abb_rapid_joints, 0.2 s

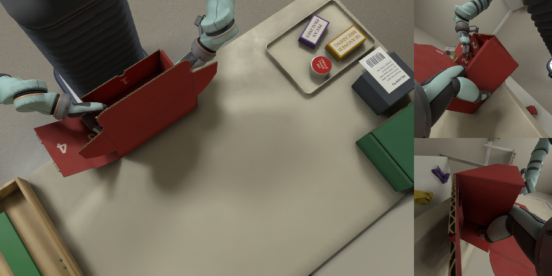R joints 12 28 -23 112 51 -48 -65, 489 -123 46, 83 -1 -56, 1 100 0, 0, tips 9 34 103, 14 44 105, 5 38 52. L joints 40 41 -40 88 108 -72 -42, 473 114 22, 8 -15 -99, 2 99 -14, 13, tips 13 -37 103, 17 -61 105, 4 -62 105. Torso joints 277. Base. Camera 863 -96 966, -23 17 -96, 59 81 1
T_ROB_R: MoveAbsJ [12.2,28.0,-23.3,112.1,51.3,-48.3,-65.5], vmax, fine, tool0;
T_ROB_R: g_MoveTo 0.0;
T_ROB_R: Set_thumb [9.3,34.0,103.3];
T_ROB_R: Set_index [13.9,43.5,105.2];
T_ROB_R: Set_middle [5.5,37.9,52.4];
T_ROB_L: MoveAbsJ [39.7,40.5,-39.6,88.2,108.5,-72.5,-42.2], vmax, fine, tool0;
T_ROB_L: g_MoveTo 12.6;
T_ROB_L: Set_thumb [13.1,-36.6,103.4];
T_ROB_L: Set_index [17.4,-61.4,104.8];
T_ROB_L: Set_middle [3.6,-62.2,104.7];
Set_torso [277.0];
Set_base [0.0,0.0,0.0];

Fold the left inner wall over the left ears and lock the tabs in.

T_ROB_R: MoveAbsJ [12.2,28.0,-23.3,111.9,51.2,-48.2,-65.7], vmax, fine, tool0;
T_ROB_R: Set_thumb [11.4,55.6,92.8];
T_ROB_R: Set_index [18.1,20.6,92.9];
T_ROB_L: MoveAbsJ [39.0,40.1,-38.8,87.9,109.7,-72.1,-43.7], vmax, fine, tool0;
T_ROB_L: g_MoveTo 0.0;
T_ROB_L: Set_thumb [14.1,-49.6,97.4];
T_ROB_L: Set_index [17.4,-55.4,103.8];
T_ROB_L: Set_middle [3.6,-60.2,103.7];
